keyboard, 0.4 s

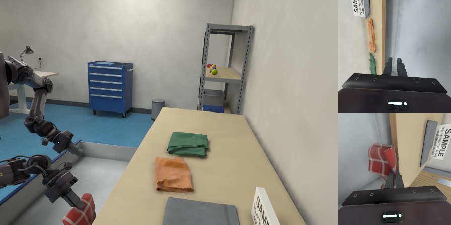R -285 585 692, 72 66 -22, 66 -75 -9, 5. L -418 565 1058, 84 53 -11, -52 85 7, 13. Base. Camera 1417, 2 29 96, 100 -6 0

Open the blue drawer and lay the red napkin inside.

R> d2 f4 x5 L> d46 r3 s8 j1 z3
